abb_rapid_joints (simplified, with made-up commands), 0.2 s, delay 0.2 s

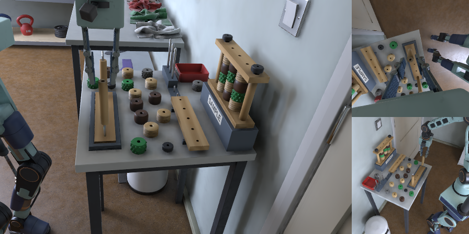R joints 35 25 37 111 -19 50 -101, 471 -34 208, 0 0 -100, -92 -39 0, 34. Torso joints 417. Camera 726 -631 541, -9 82 -57, 98 19 11
MoveAbsJ [34.8,24.7,37.0,111.2,-19.4,50.4,-100.5], v10, fine, tool0;
g_MoveTo 34.2;
Set_torso [416.5];

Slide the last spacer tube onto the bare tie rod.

MoveAbsJ [34.9,24.6,37.2,111.0,-19.1,50.9,-100.7], v10, fine, tool0;
g_MoveTo 13.2;
